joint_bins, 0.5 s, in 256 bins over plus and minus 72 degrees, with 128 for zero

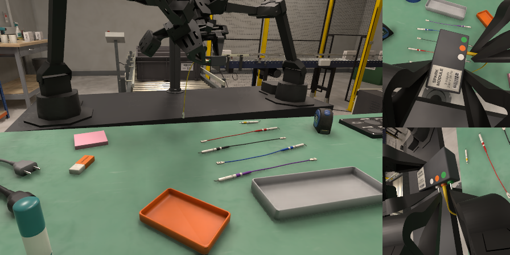R joints 41 21 73 44 85 132, 320 -58 198, -43 53 -73, 88 7 -47, 14. L joints 79 31 57 140 -89 78, 283 -12 192, 64 7 -76, 1 -100 -8, 44. Camera 968 -283 275, -89 28 -37, 29 96 2

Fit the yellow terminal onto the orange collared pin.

127 127 128 128 128 128 53 127 128 127 128 127 128 131
